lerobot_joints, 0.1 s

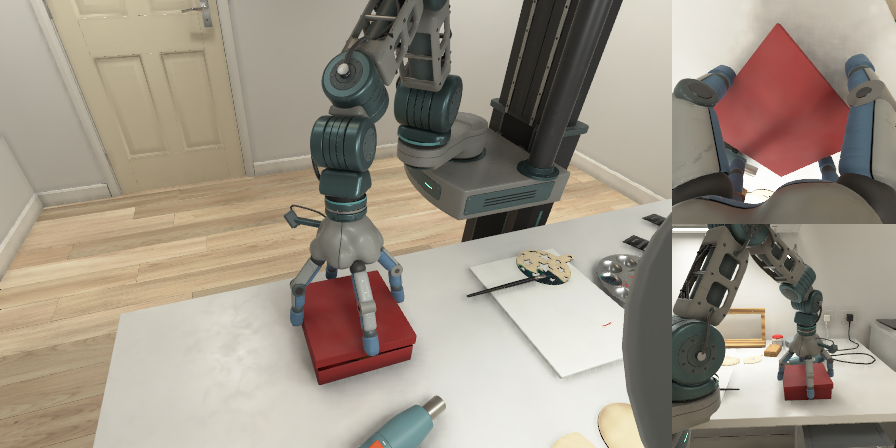R joints -31 -12 23 112 -9 36 -133, 471 389 819, 3 20 -98, -100 -2 -3, 151, tips 0 -84 158, 99 0 155, 0 86 158, -97 0 155. Torso joints 513. Camera 604 783 1287, -22 -77 -59, -96 28 -1
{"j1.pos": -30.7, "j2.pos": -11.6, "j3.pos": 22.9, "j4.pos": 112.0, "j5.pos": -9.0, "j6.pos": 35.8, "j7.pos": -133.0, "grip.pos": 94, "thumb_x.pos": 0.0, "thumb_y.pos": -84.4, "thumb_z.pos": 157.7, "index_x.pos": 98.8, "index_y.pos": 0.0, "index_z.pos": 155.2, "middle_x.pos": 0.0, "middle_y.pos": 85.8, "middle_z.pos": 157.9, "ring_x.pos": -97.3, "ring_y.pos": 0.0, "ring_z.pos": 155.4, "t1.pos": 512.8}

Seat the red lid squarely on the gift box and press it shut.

{"j1.pos": -30.9, "j2.pos": -11.6, "j3.pos": 23.4, "j4.pos": 111.3, "j5.pos": -8.9, "j6.pos": 36.0, "j7.pos": -132.7, "grip.pos": 85, "thumb_x.pos": 0.0, "thumb_y.pos": -78.3, "thumb_z.pos": 159.7, "index_x.pos": 98.4, "index_y.pos": 0.0, "index_z.pos": 155.4, "middle_x.pos": 0.0, "middle_y.pos": 75.8, "middle_z.pos": 160.7, "ring_x.pos": -97.4, "ring_y.pos": 0.0, "ring_z.pos": 155.3, "t1.pos": 512.8}
